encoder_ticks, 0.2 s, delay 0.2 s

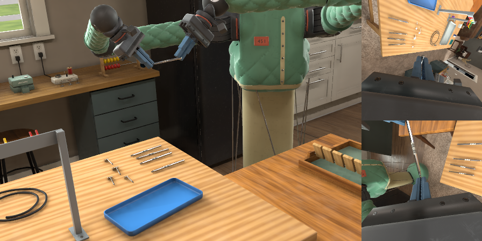R joints 80 69 -62 97 -52 101 -24, 692 -438 1099, -23 59 -77, 81 -32 -49, 2. L joints 109 9 -93 98 76 -54 -38, 747 -321 1137, 46 -54 -71, 50 -50 70, 5. Torso joints 578. Camera 2005 -106 1402, -92 -17 -36, -15 99 -6
2962,2836,1340,3157,1460,3198,1777,2,3288,2154,987,3158,2909,1436,1620,5,578

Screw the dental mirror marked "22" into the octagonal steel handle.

2936,2793,1332,3068,1622,3295,1810,0,3258,2184,982,3222,2694,1511,1700,0,578
